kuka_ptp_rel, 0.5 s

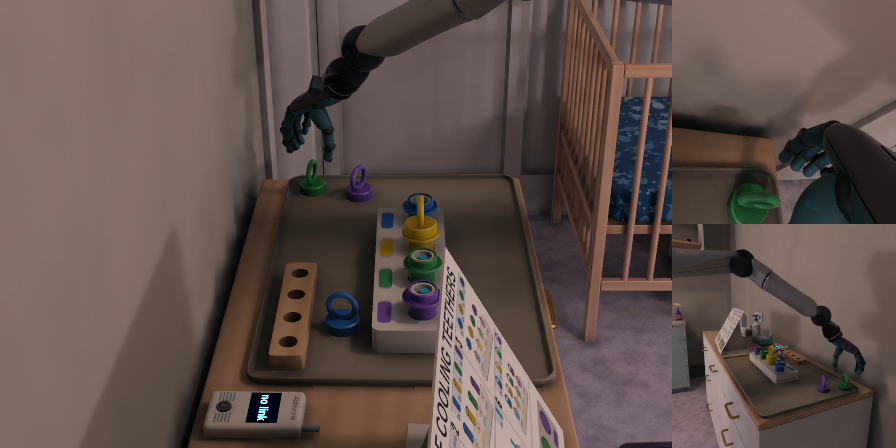R joints 4 85 -41 50 59 22 -12, 741 -270 88, 0 0 -100, 82 -57 0, 65, tips 15 7 124, 21 87 126, 3 87 126, -12 87 122, -28 89 109. Torso joints 892. Base. Camera 665 1368 839, 2 -87 -48, -100 0 -4

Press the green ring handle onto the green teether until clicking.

PTP_REL {A1 1.35, A2 4.81, A3 0.79, A4 -3.97, A5 -0.18, A6 -1.28, A7 1.52}
GRIP(64.8)
